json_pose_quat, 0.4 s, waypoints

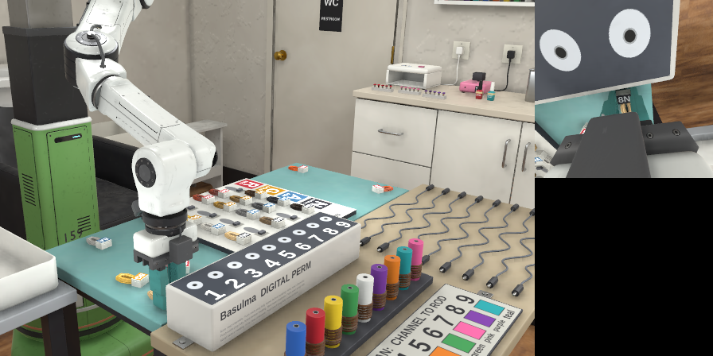R 858 -354 15, 0 0 -100, -2 -100 0, 24. Base. Camera 1502 -888 494, -60 73 -31, 77 64 2
{"arm": {"position": [0.858, -0.354, 0.015], "rotation": [0.001, -1.000, 0.009, -0.002], "gripper": 0.024}, "base": [0.000, 0.000, 0.000]}

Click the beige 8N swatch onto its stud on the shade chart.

{"arm": {"position": [0.855, -0.336, 0.055], "rotation": [0.001, -1.000, 0.008, -0.002], "gripper": 0.001}}
